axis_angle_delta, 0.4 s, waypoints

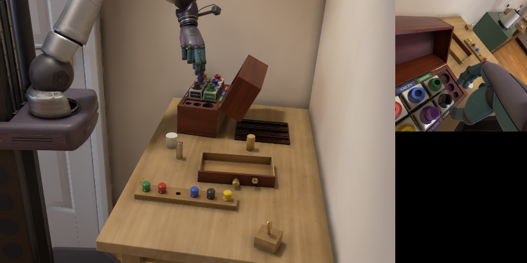R 455 260 200, 3 -2 -100, 23 -97 3, 46, tips 14 16 125, 23 78 126, 6 77 125, -10 40 66, -21 39 59. Base. Camera 443 -1122 667, 1 89 -45, 100 0 3

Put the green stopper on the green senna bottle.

position: -4.1 -15.0 -4.3; rotation: 0.08 0.07 -0.99 11.3; gripper: 4.6; thumb: 0.0 0.0 0.0; index: 0.0 0.0 0.0; middle: 0.0 0.0 0.0; little: 0.0 0.0 0.0
base: 0.0 0.0 0.0
